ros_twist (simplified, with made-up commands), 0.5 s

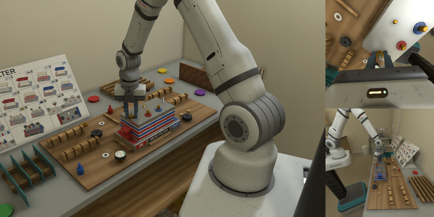R 494 -239 134, 0 0 -100, -94 -35 0, 23. Base. Camera 55 580 703, 31 -81 -50, -93 -36 1

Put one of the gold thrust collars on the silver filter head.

twist: {linear: {x: 0.000, y: 0.000, z: 0.000}, angular: {x: 0.00, y: 0.00, z: 0.00}}
gripper: {position: 0.036}
cmd_vel: {linear: {x: 0.000, y: 0.000}, angular: {z: 0.000}}
